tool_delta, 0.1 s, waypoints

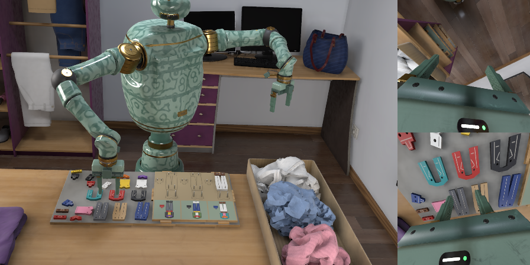R -280 966 1466, -1 100 0, 100 1 5, 51. L 422 803 1985, 0 100 0, 71 0 71, 110. Base. Camera 1042, 2 43 90, 100 -6 0

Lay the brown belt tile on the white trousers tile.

R490461500499499500500 L499500500 B500500500
